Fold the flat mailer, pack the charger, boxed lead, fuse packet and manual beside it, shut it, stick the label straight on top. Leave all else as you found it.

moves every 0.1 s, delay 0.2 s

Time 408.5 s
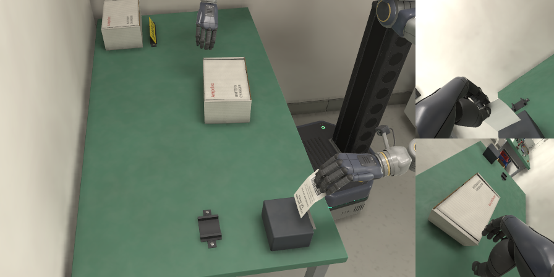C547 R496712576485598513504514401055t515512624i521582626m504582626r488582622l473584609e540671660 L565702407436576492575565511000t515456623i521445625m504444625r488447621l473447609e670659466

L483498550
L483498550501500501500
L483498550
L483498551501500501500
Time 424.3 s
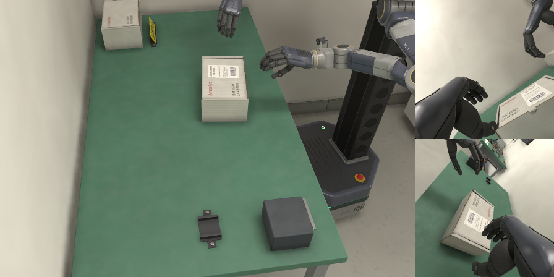C547 R517704583486599500482497402055t515512624i521581626m504582626r488582622l473584609e551674679 L547707524426567498567574502050t515485624i521421626m504421626r488420621l473418609e642672461

hold
hold
hold
hold
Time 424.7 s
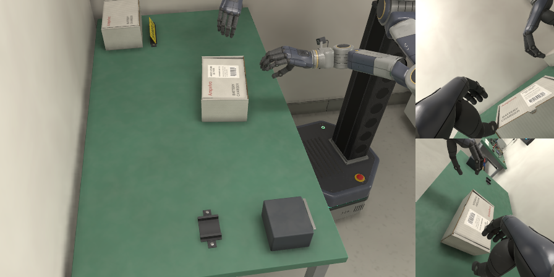C547 R517704583486599500482497402055t515512624i521581626m504582626r488582622l473584609e551674679 L547707524426567498567574502050t515485624i521421626m504421626r488420621l473418609e642672461

hold
hold
hold
hold
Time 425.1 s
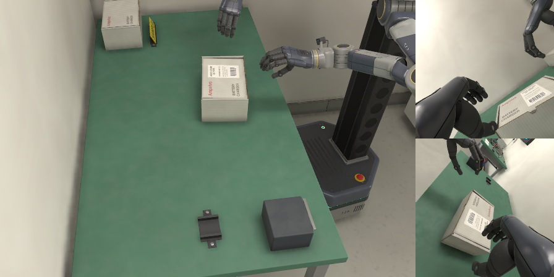C547 R517704583486599500482497402055t515512624i521581626m504582626r488582622l473584609e551674679 L547707524426567498567574502050t515485624i521421626m504421626r488420621l473418609e642672461

done
